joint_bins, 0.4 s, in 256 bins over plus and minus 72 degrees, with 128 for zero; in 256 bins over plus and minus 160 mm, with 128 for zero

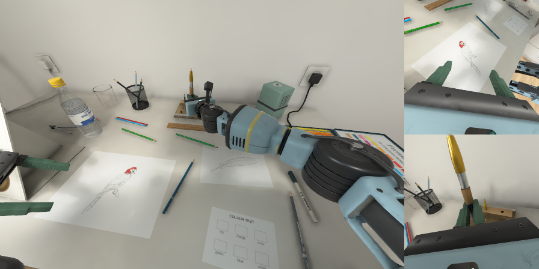R joints 120 1 -93 59 -8 -28 -83, 790 123 87, 86 51 -9, 51 -86 -3, 10. L joints 101 117 -69 133 -38 50 -67, 360 355 80, 34 -69 -64, -89 -45 1, 88. Torso joints 207. Base. Camera 258 10 368, 73 9 -68, 12 -99 0

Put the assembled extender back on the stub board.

126 128 129 127 126 128 129 0 128 128 128 128 128 128 128 204 128 128 128 128
